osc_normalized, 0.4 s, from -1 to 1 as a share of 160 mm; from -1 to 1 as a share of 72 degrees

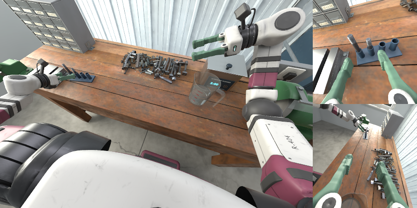R 500 -9 283, -9 91 -41, 99 10 0, 59. L 384 657 67, 80 15 -57, 19 -98 0, 63. Camera 114 21 505, 49 15 -86, 30 -95 0

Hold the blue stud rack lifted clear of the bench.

[0.000, 0.000, 0.000, 0.000, 0.000, 0.000, -0.20, 0.110, 0.016, -0.077, 0.000, 0.000, 0.000, -0.26]
